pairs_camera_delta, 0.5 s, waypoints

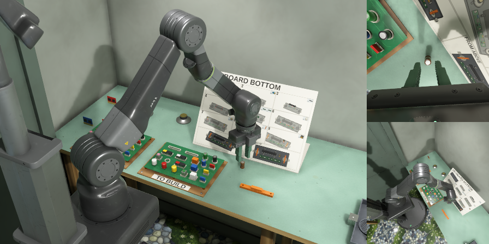R 216 124 1539, 2 82 57, 85 -31 42, 29. Base. Camera 1039, -2 -82 -57

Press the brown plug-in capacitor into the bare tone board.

position x=+0 y=+10 z=+7 rotation rx=+0.0 ry=+0.4 rz=+0.1 | base forward=+0 left=+0 turn_left=+0.0
